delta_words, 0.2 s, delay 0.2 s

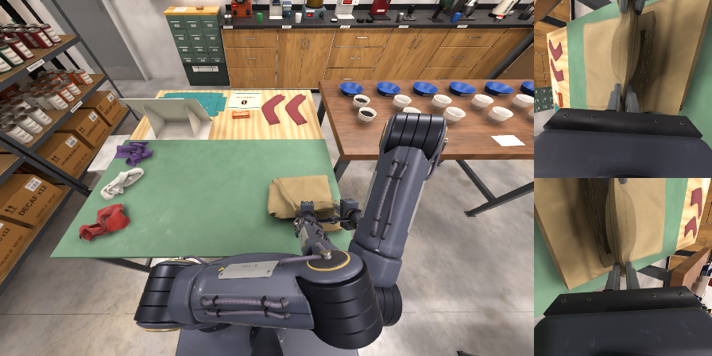R 301 711 342, -13 73 67, -5 -68 73, 10. L 172 710 334, 19 71 68, 5 68 -73, 8. Base. Head 0 55. Camera 1593, 0 82 57, 100 0 0

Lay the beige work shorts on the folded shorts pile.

R right 1 down 6 near 9 tipnear 3 close 5 L down 6 near 9 tipnear 3 close 3
